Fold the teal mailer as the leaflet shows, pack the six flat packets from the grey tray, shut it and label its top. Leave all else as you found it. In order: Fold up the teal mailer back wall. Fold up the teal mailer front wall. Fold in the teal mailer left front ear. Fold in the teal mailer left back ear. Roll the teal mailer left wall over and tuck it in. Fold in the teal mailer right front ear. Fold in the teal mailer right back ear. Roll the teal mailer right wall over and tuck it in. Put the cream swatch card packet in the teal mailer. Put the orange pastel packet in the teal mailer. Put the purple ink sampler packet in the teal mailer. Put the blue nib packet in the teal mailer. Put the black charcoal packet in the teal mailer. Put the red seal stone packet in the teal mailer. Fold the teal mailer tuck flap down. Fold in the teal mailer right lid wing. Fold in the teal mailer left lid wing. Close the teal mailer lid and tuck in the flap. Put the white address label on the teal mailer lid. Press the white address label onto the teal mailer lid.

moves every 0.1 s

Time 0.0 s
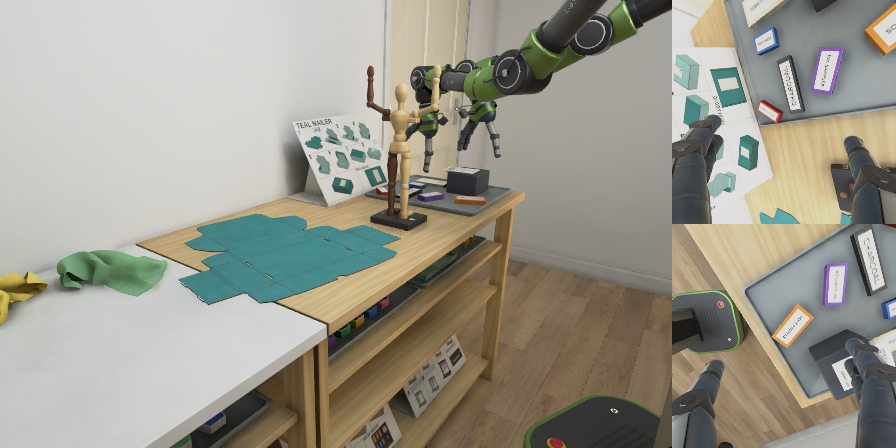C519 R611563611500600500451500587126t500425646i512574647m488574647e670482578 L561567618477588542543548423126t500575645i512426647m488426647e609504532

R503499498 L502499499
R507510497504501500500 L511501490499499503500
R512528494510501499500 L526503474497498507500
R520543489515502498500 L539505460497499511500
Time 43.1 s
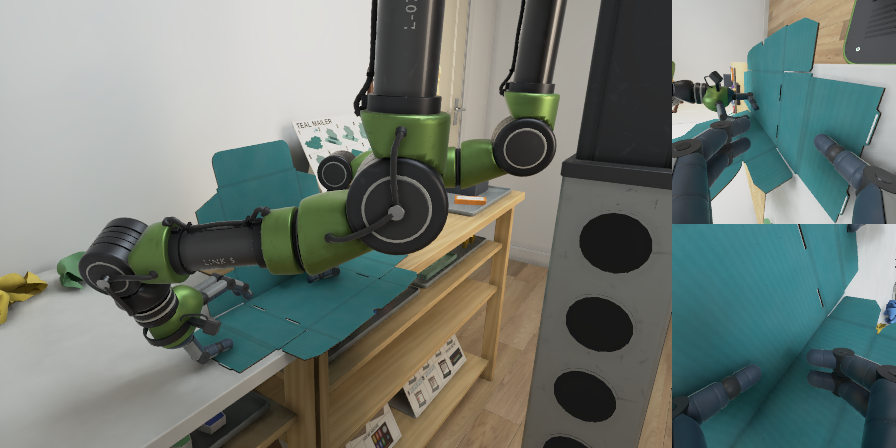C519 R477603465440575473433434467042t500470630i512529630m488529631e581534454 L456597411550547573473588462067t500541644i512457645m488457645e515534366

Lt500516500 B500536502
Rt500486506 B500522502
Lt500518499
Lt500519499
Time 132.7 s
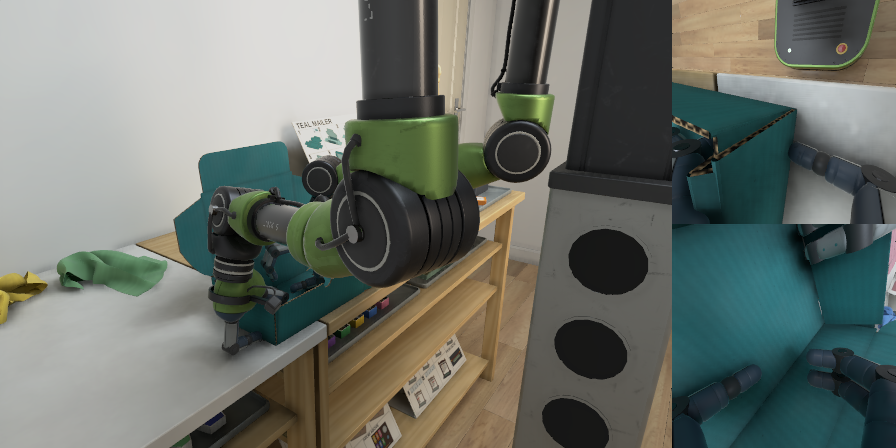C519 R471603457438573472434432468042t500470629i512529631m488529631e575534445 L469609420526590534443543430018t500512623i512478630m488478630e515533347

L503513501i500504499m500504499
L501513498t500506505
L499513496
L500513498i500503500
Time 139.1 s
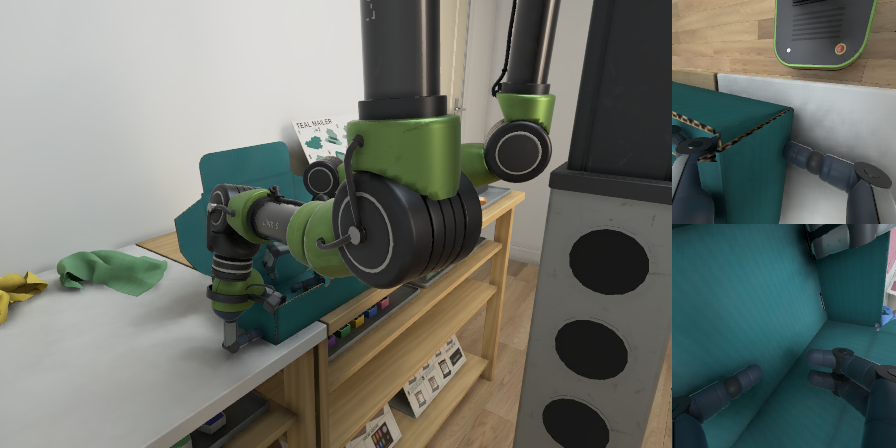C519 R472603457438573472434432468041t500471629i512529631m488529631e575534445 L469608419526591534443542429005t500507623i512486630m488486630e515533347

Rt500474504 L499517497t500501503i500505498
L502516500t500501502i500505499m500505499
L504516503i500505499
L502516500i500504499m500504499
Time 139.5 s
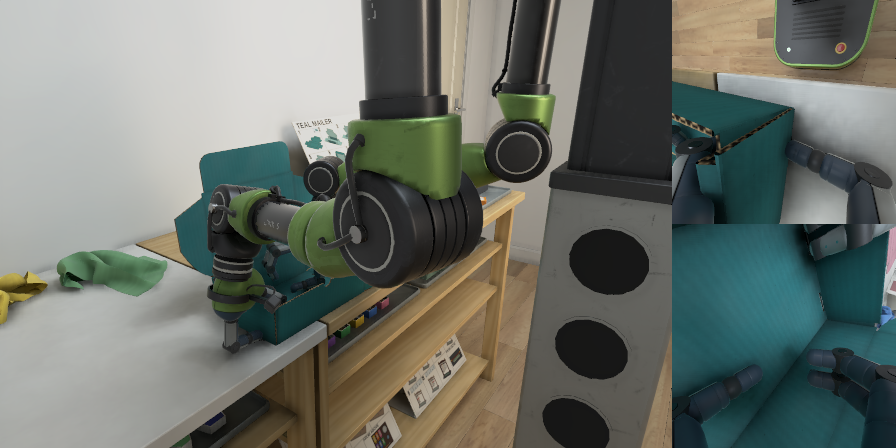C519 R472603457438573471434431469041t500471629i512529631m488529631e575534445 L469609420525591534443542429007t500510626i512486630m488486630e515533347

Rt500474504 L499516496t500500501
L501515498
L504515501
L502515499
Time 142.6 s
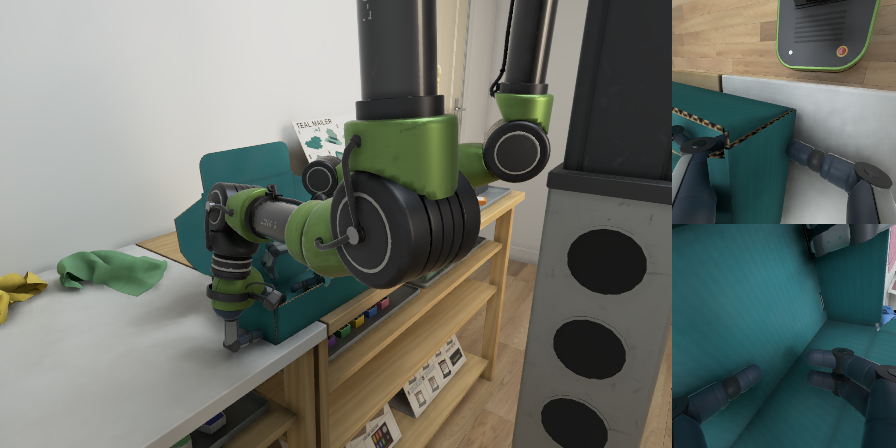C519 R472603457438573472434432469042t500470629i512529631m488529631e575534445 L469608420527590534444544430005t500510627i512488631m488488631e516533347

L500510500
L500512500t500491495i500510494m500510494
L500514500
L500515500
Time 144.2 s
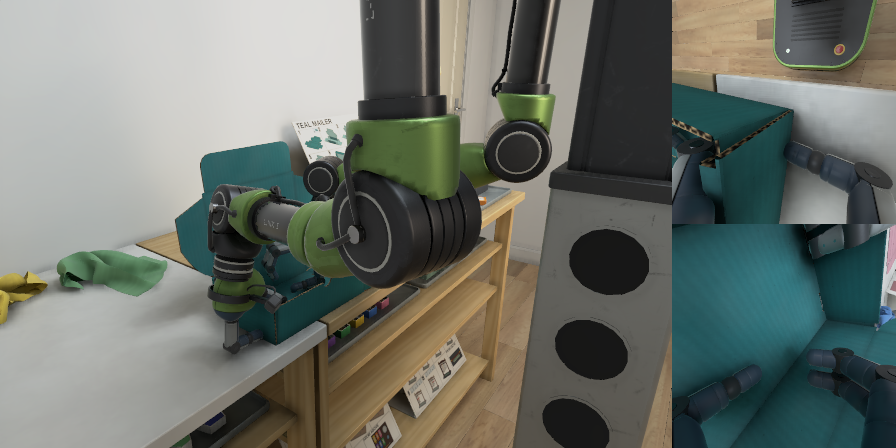C519 R472603457438573472434431469042t500471629i512529631m488529631e575534445 L469609419525591533443542429004t500508624i512487629m488487630e515533347

hold
L500518500
L501518500
hold
hold
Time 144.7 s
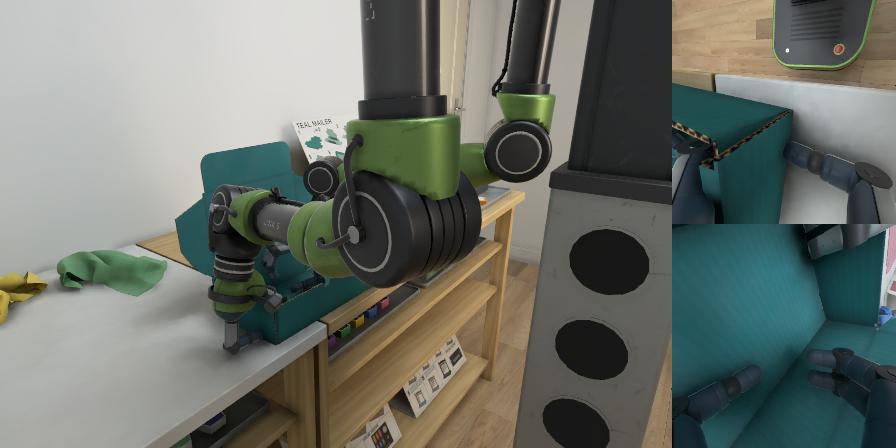C519 R472603457438573472434431469042t500470629i512529631m488529631e575534445 L469609419525591533443541429004t500508624i512487629m488487630e515533347

R498502501500500500500
Rt500475504
R498503502 L501518500
Rt500480502
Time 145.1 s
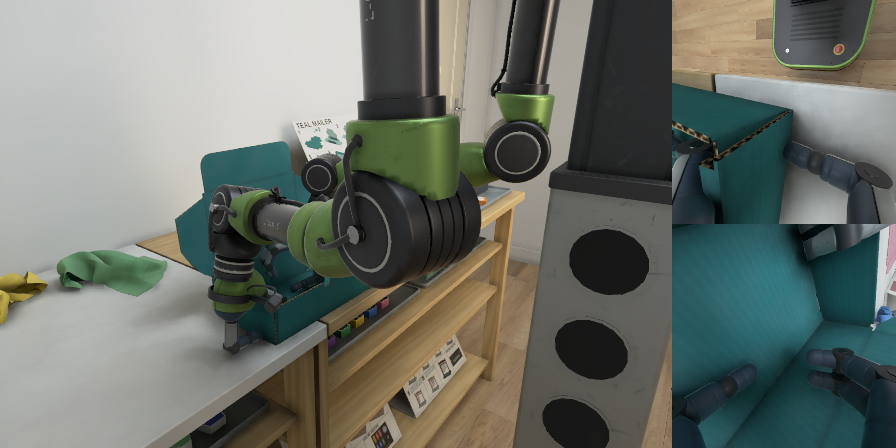C519 R471602457438573472434432468046t500466631i512529631m488529631e575534445 L469609419525591533443541429004t500508624i512487629m488487630e515533347

R500507503499500500500t500482502
Rt500484502
R498501501500500500500t500485503
Rt500486503
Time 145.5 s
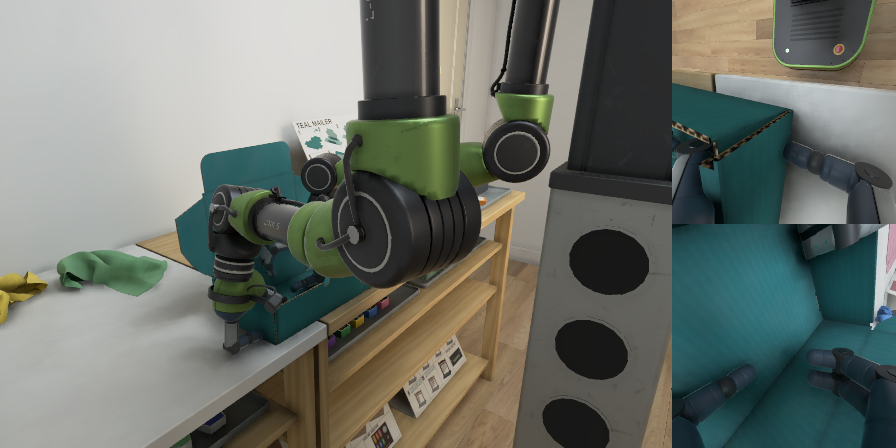C519 R471602457438573472434432468048t500464631i512529631m488529631e575534445 L469609419525591533443541429004t500508624i512487629m488487630e515533347

R498502501t500488502
Rt500492501
Rt500494501
R498501501t500496500
Rt500498500
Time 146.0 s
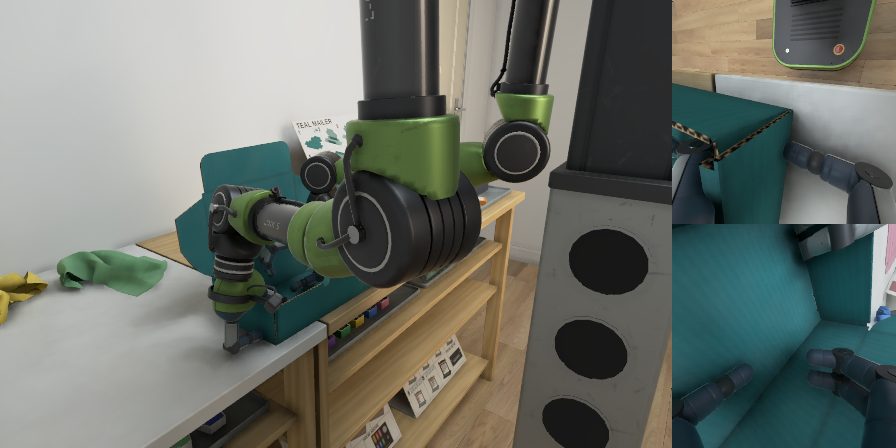C519 R470601457438573472434432468051t500461632i512529631m488529631e575534445 L469609419525591533443541429004t500508623i512487629m488487630e515533347

Rt500499500
Rt500501500
Rt500500499i500503500m500503500 Li500512495
Rt500490510i500512511m500511511 L501514500t500496499i500506498m500506498
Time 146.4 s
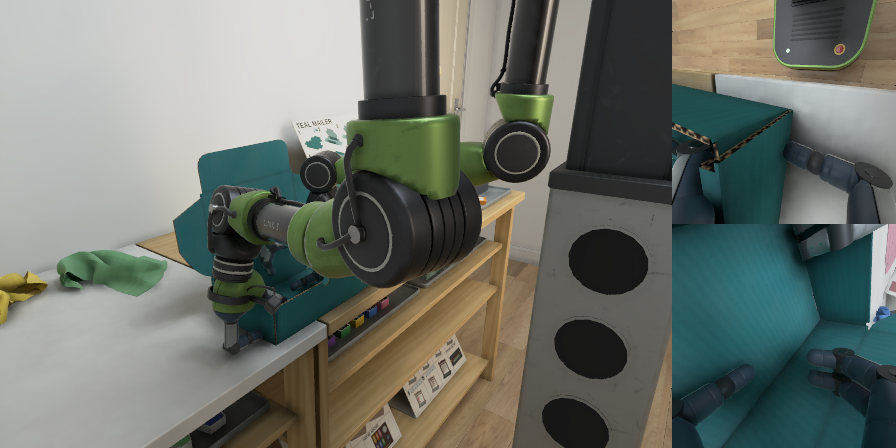C519 R471601457438573472434432468050t500463631i512529631m488530631e575534445 L469609419525591533443542429004t500508623i512487629m488487630e515533347

Rt500489514i500511513m500510513 L501507500t500501500i500501500m500501500
Rt500491514 L501501500t500502500i500499500m500499500
Rt500492509i500504505m500504505 L500496500t500502500i500497500m500497500
R496507499t500487506i500502503 L500492500t500503500i500496500m500496500
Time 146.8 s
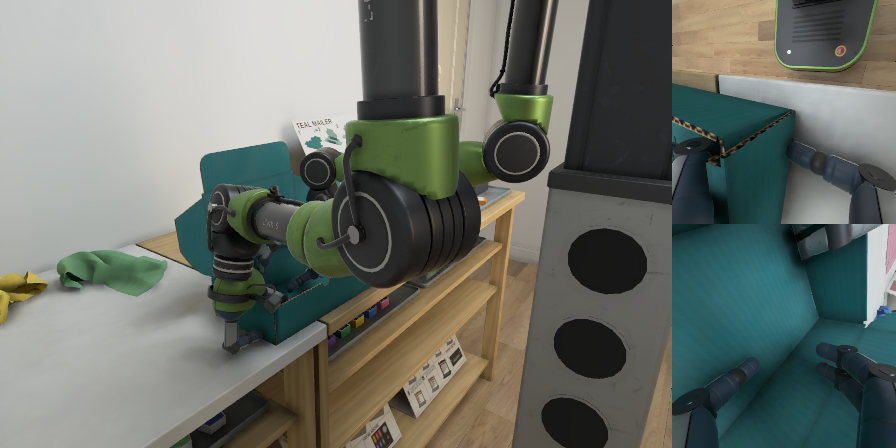C519 R471599458439574472433433468059t500466645i512542644m488542644e575534445 L469608420527590533444543429009t500511624i512485630m488485630e515533347

Rt500485504 L500491500t500510502i500491500m500490500
Rt500482503 L500492500t500518504i500487500m500487500
Rt500480501 L500493500t500518505i500489501
R503510499498500501500t500477500 L499485501499500501500t500511503
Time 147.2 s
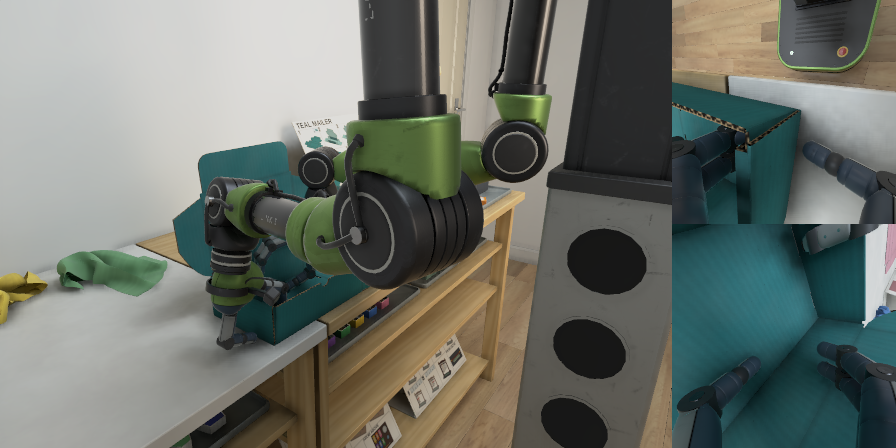C519 R470599457438574472434432468060t500466647i512543645m488543645e575534445 L469605419527590534444544430039t500528628i512473630m488473630e516533346

R507511500t500476499 L498470503498500502500
R511500501498501501500t500474498 L498457505497500502500t500500501
R513481503t500471497 L498451506497500502500
R514462505499502500500t500470496 L500454512499497501500
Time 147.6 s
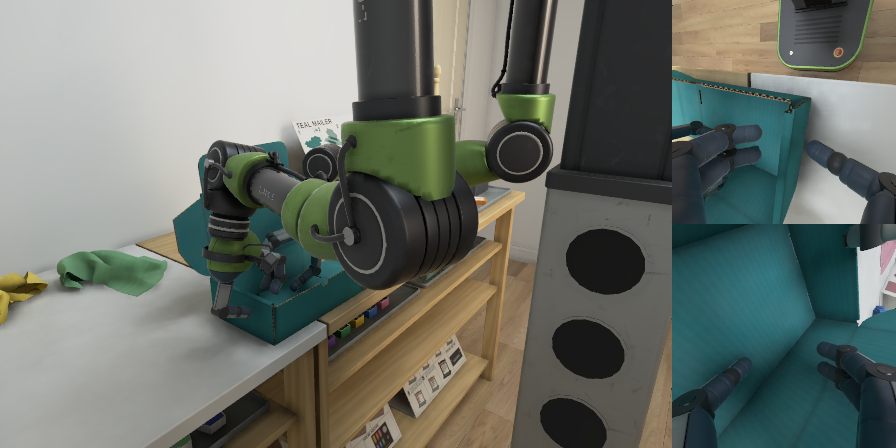C519 R472596458438573471434432469077t500449646i512543645m488543645e577534444 L468591421525592532443540428042t500530630i512471631m488471630e516533346

R513449506499502501500t500478496 L503463522502493500500
R520449509497498504500t500504499 L506475533506488497500
R534460511495492507500t500516501 L507485540510485495500
R546472514493487510500t500517501 L507492543512482494500
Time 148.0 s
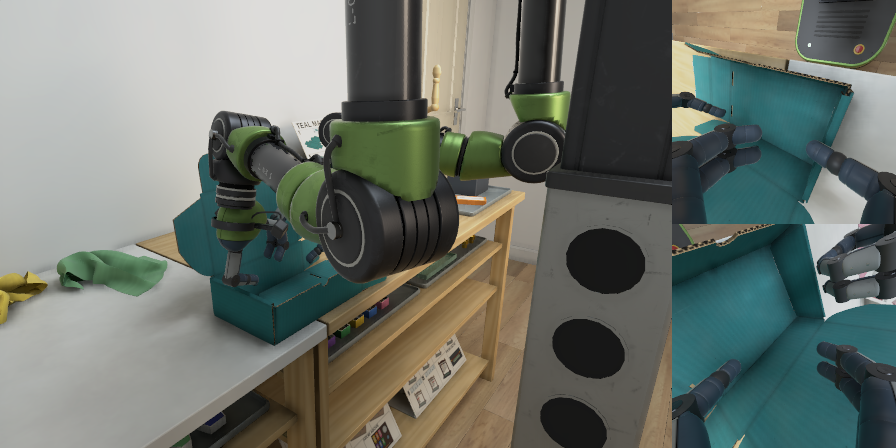C519 R478581461436570468437429469081t500445644i512543645m488543645e583533442 L469583430523589539453545425042t500530630i512471631m488471630e512533350

R553480515492485511500t500511501 L507495545513482494500
R556484515492484512500t500505500 L508496545513481494500
R556486515492483513500 L508497545514481494500
R555489513491483513500 L508506541513483494500
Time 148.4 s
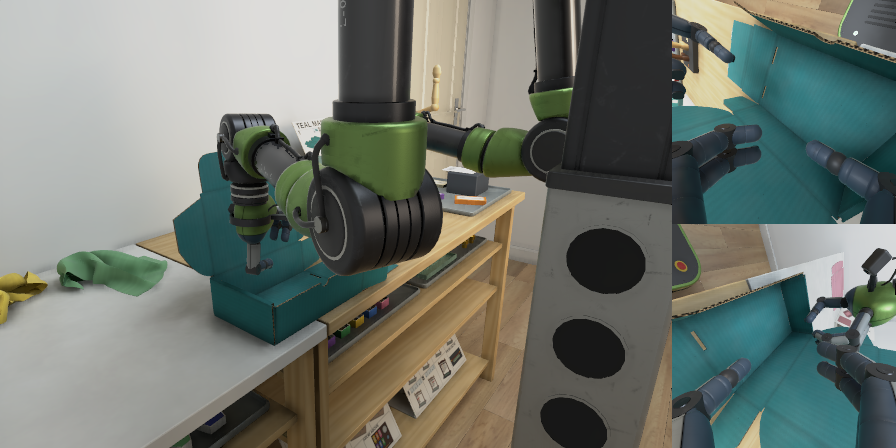C519 R499574467435555448456417467070t500456644i512543645m488543645e590531432 L472581448517579559476561425042t500530630i512471631m488471630e509534354

R554492509490483513500 L507519536511485495500
R552496503489484512500 L505535525508490496500
R550501497488485512500 L503547513
R549506493487485512500 L501550504
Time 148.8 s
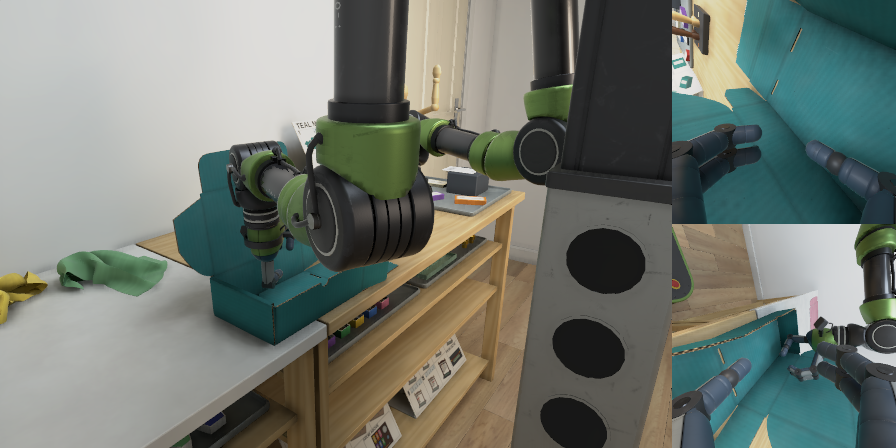C519 R514572468439541432472409471070t500456644i512543645m488543645e585531425 L473590457513573567486568428042t500530630i512471631m488471630e508534356

R547509490486486512500 L501544499
R539519490487487511500 L501535498
R526532492487489509500 L501526498
R512545496489491508500 L500517499
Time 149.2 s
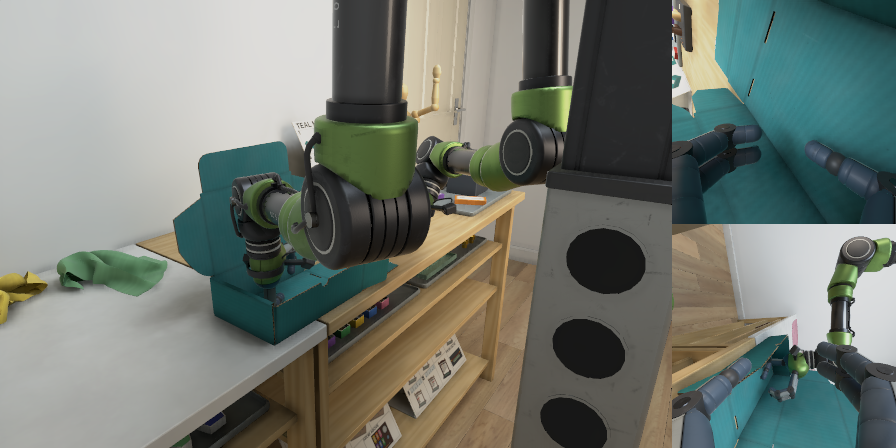C519 R528578465445521419489402483070t500456644i512543645m488543645e580531426 L473603457513573567487568428040t500528629i512471631m488471630e507534357

R501552500490494506500 L500510499t500502501
R497544501493496504500 Lt500505502
R497527501 Lt500507503
L501506500501500500500t500508503
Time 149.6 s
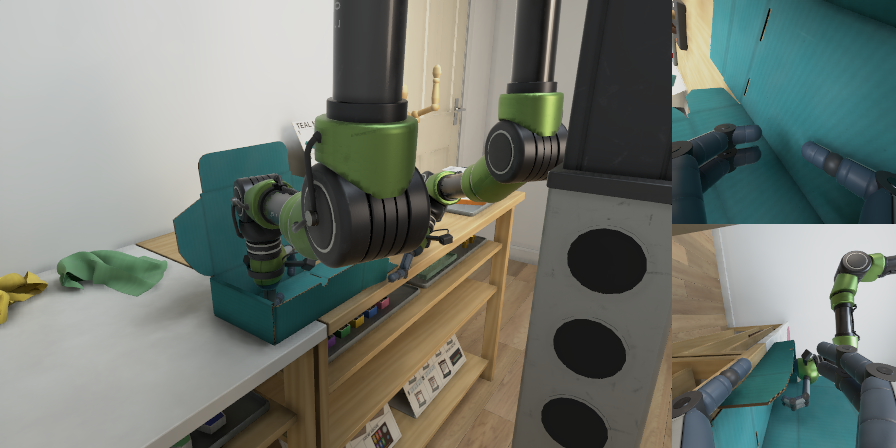C519 R528592464450509414496400492070t500456644i512543645m488543645e577533436 L473604457513574566486567427037t500525627i512471631m488471630e507534358

R499503500 Lt500509504
Lt500510504
Lt500511505
Lt500512505
Lt500513505
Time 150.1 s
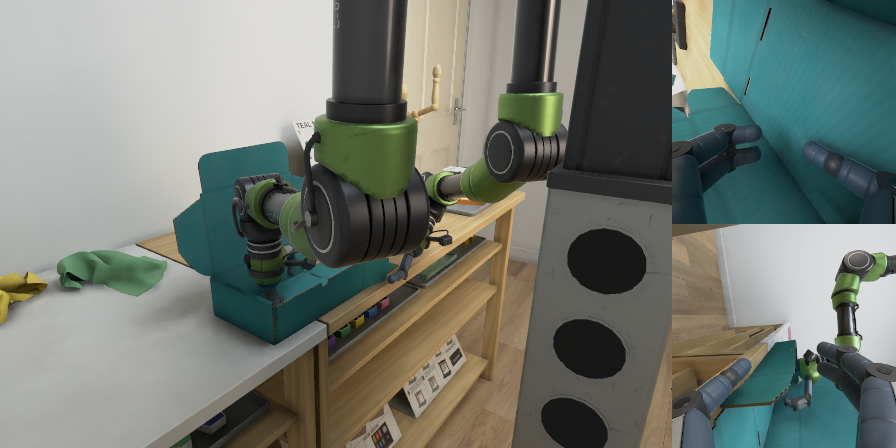C519 R528593464450509414495400492070t500456644i512543645m488543645e577533436 L473604457512574566486567427038t500526627i512471631m488471630e507534358

R499500500 Lt500514505
R498500501 Lt500514506
Lt500515506
Lt500516506
Lt500516506
Lt500517506
hold
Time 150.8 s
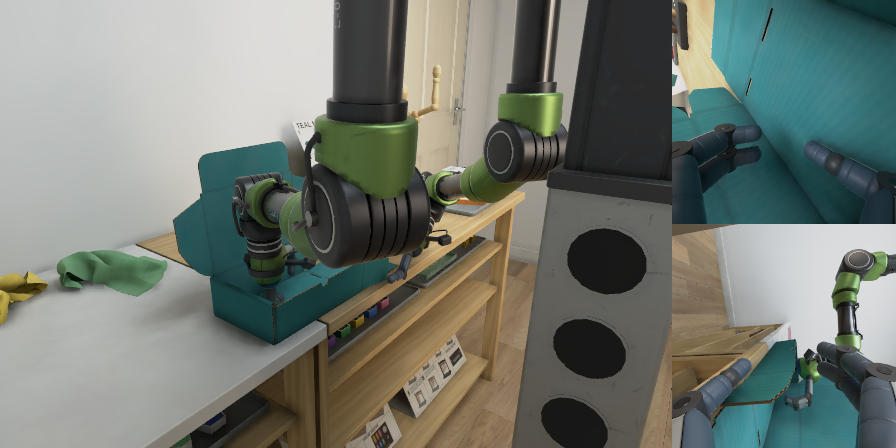C519 R528593465450510414495400492070t500456644i512543645m488543645e577533436 L473604457512574566486567427039t500527628i512471631m488471630e507534358

R498500501500501500500 Lt500518506
R491498507501502500500 Lt500519506
R483497514501504499500
R475496520501505499500 Lt500519506
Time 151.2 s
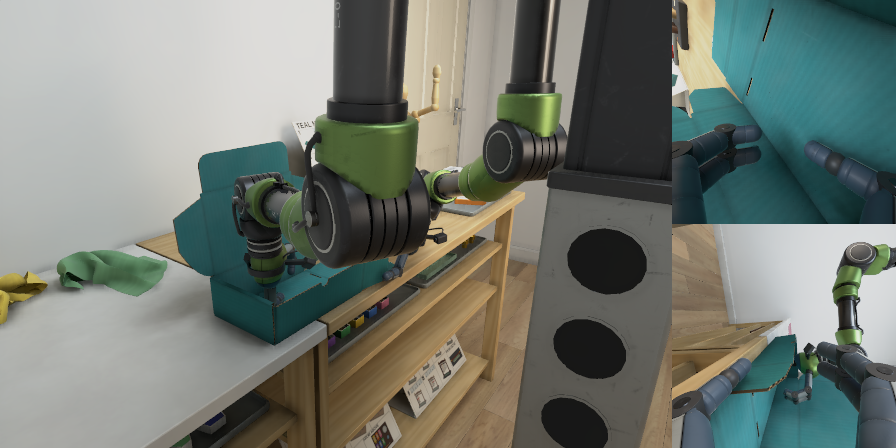C519 R525592467448510415495401491070t500456644i512543645m488543645e577533438 L473604457512574566486567427040t500528629i512471631m488471630e507534358

R471497521500505499500 Lt500520506
R468498517500505500500
R465500511501505500500 Lt500521505
R463501504501505499500
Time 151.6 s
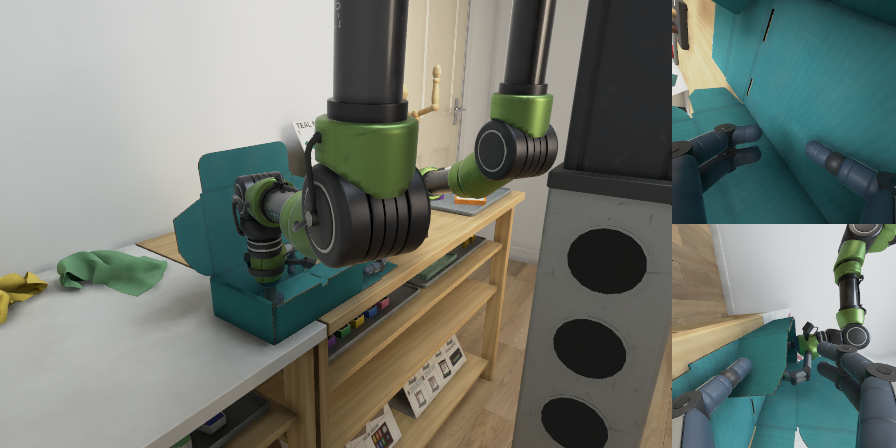C519 R515592473444511418494401491070t500456644i512543645m488543645e575534443 L473603457512574566486567427040t500528629i512471631m488471630e507534358

R463503496502504499500 Lt500521505
R465504488502503499500 Lt500521505
R468504481502502499500 Lt500522505
R473504474502500499500
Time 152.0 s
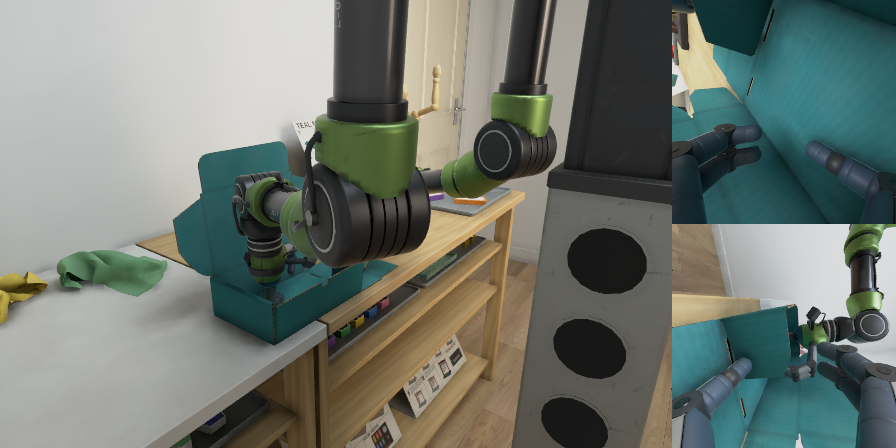C519 R503593470441514421492401489069t500456644i512543645m488543645e575534444 L473603457512574566486567427041t500529629i512471631m488471630e507534358

R479504468501499499500
R487503466501498499500 Lt500522505
R495502467500497500500
R500502469500497500500t500499501
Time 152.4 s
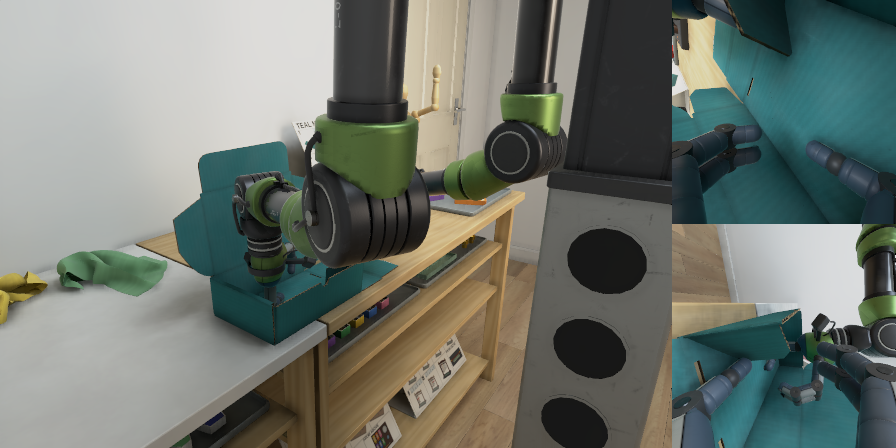C519 R498593459443518420490402485069t500457644i512543645m488543645e578533440 L473603457512574566486567427041t500529629i512471631m488471630e507534358

R503502473499497500500
R503502481t500499500 Lt500523505
R502501490t500499500
hold
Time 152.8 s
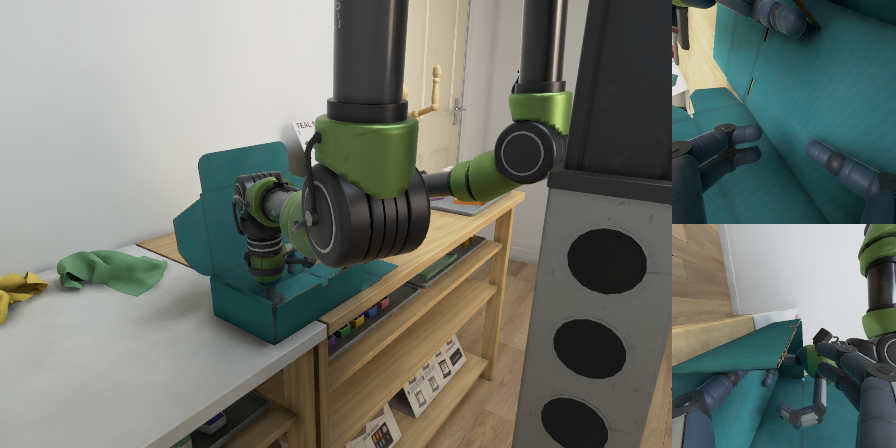C519 R498593453445518418490402484070t500456645i512543645m488543645e581533438 L473603457512574566486567427041t500529629i512471631m488471630e507534358

R501501498499500500500
hold
Rt500499499
hold
R500501510498502501500
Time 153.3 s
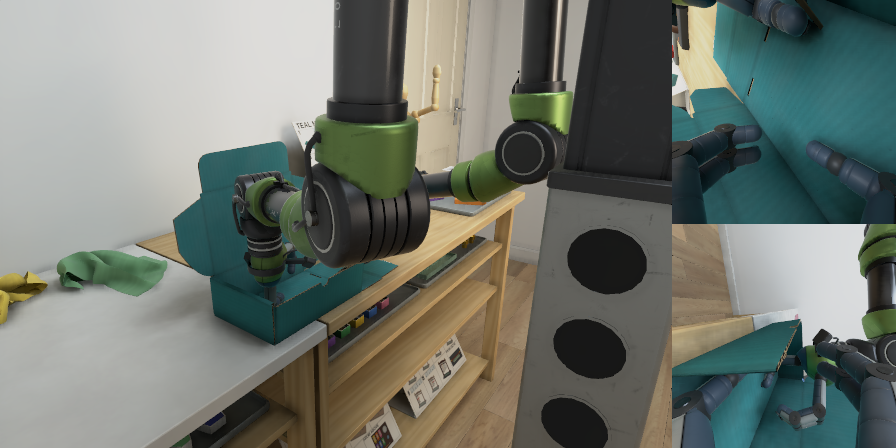C519 R499593453445518418491402485070t500456644i512543645m488543645e581533437 L473603457512574566486567427041t500529629i512471631m488471630e507534358

R500500528496505502500
R505498542495509503500
R514496548495511503500
R524495548496512505500
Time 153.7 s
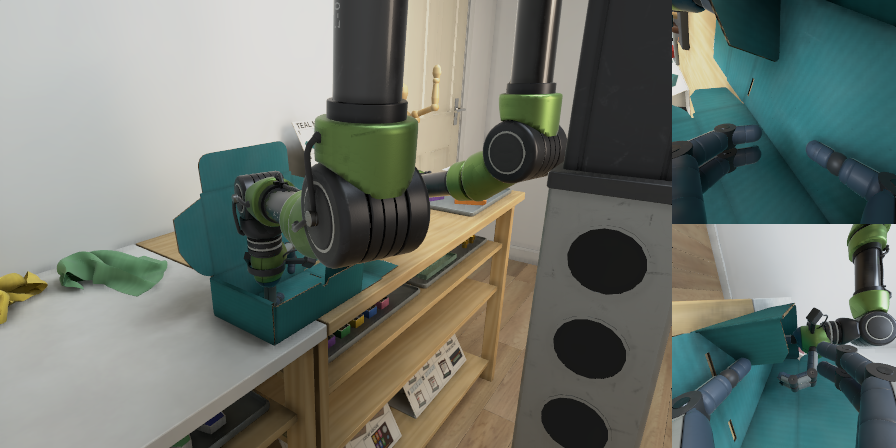C519 R501592466437512424492401490070t500455644i512543645m488543645e578533440 L473603457512574566486567427041t500530629i512471631m488471630e507534358

R530495548500512507500 Lt500523505
R529498550504510511500t500501500
R523500554509507514500
R506501556511505516500
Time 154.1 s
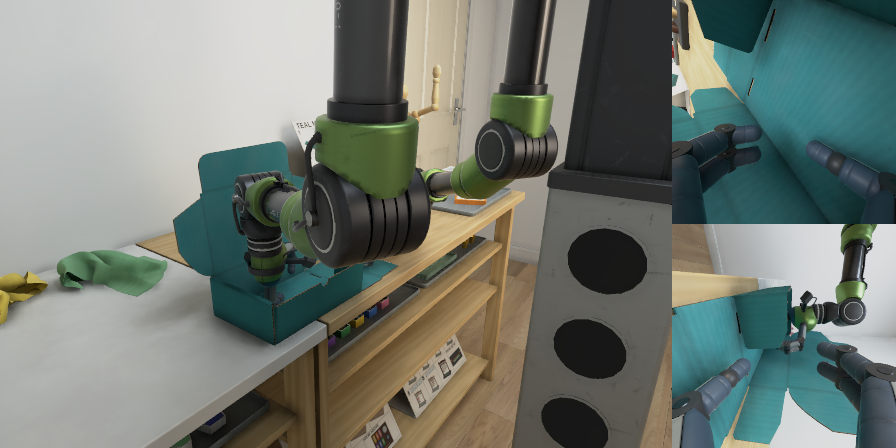C519 R510591484427507432504401485070t500456644i512543645m488543645e575534443 L473603457512574566486567427042t500530629i512471631m488471630e507534358

R485502554512505515500
R467502550511505513500
R456502545510505511500
R452502533508504509500
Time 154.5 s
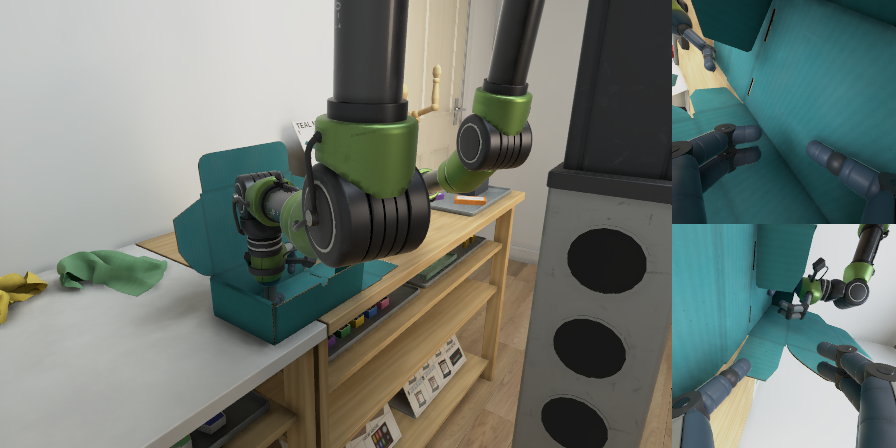C519 R499592500423503436519406473070t500456644i512543645m488543645e570533458 L473603457512574566486567427042t500530629i512471631m488471630e507534358

R451502517507502507500 Lt500523504
R466502497506501504500
R490503481504500501500
R512502472503500499500
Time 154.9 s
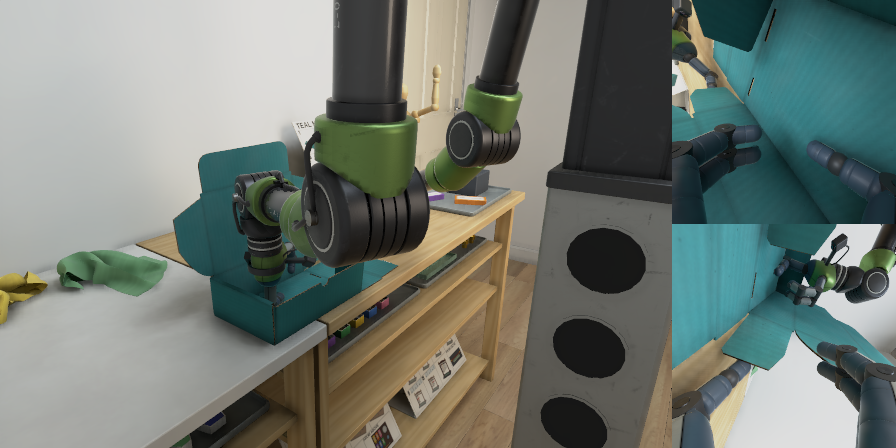C519 R490592500423503437523408467070t500456644i512543645m488543645e567532462 L473603458512574566486567427042t500530629i512471631m488471630e507534358

R524501468
R524499466
R519499462
R508499459
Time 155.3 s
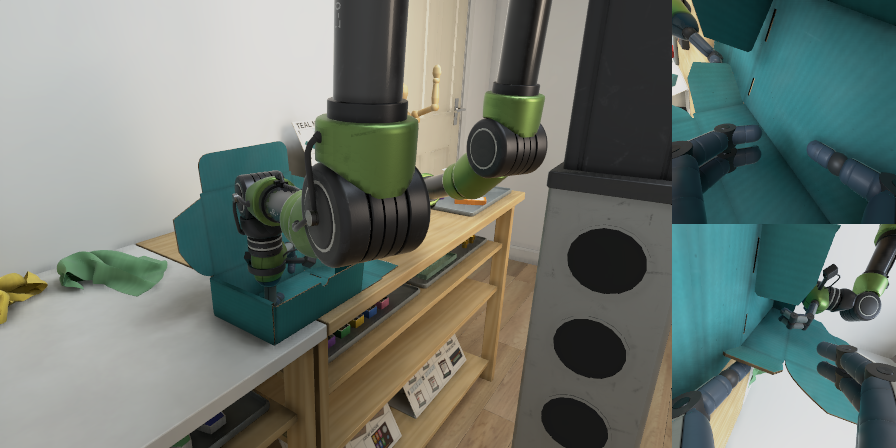C519 R497592490423505437522409466070t500456644i512543645m488543645e573534449 L473603458512574566486567427042t500530629i512471631m488471630e507534358

R497499458
R487499460t500500501 Lt500522505
R479500463499500500500
R472500470499499499500
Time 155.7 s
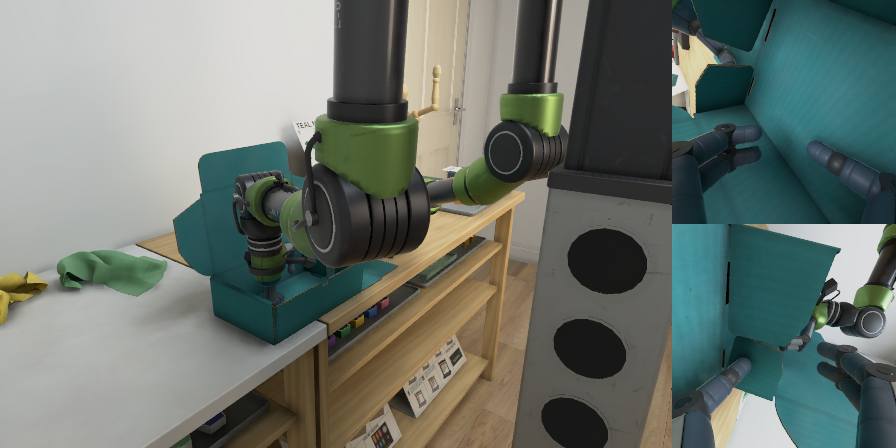C519 R493592475423505437522409466070t500456645i512543645m488543645e578533439 L473603457512574566486567427042t500530629i512471631m488471630e507534358

R466500478498497497500
R464500488498496495500
R465500496498495494500 L500511497
R474500500
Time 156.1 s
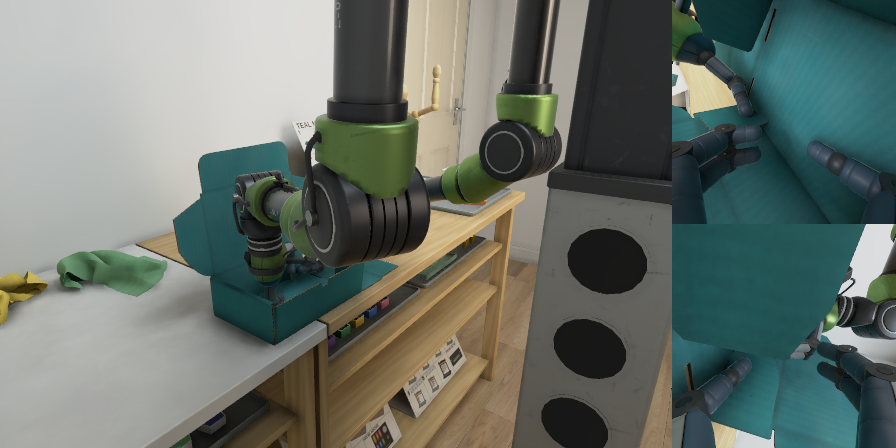C519 R483592471426507434519407469070t500456645i512543645m488543645e577534442 L473603457512574566486567427042t500530629i512471631m488471630e507534358

R485500501t500500499
R494501500500499499500
hold
R498500500
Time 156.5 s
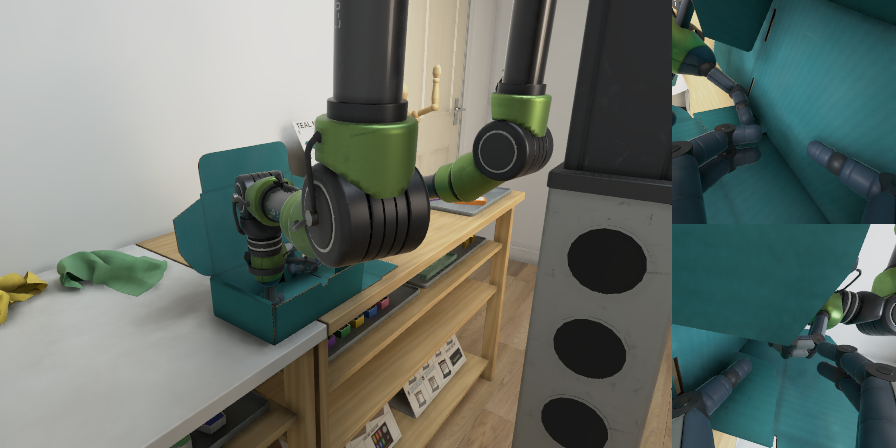C519 R480592471427508432518406470069t500456644i512543645m488543645e574534445 L473603457512574566486567427042t500530629i512471631m488471630e507534358

Lt500521505
R502500501499500499500t500504494i500495493m500495493
R516499503498500498500t500512486i500488486m500488486
R531499506497499495500t500512487i500489487m500489487
R537498513497498491500t500503499i500501500m500501500
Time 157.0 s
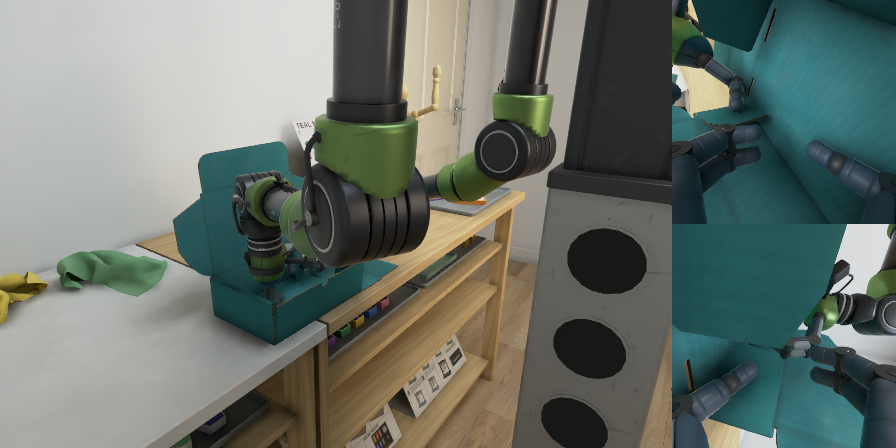C519 R483592471427508432517406471052t500465635i512533636m488533635e576534444 L473603457512574566486567427042t500530629i512471631m488471630e507534358

R535499519497497487500t500506498i500497499m500497499
R527499520499498484500t500512494i500491496m500491496
R520500518501498481500t500517489i500486492m500486492
R516501515504499480500t500496498i500502497m500501497
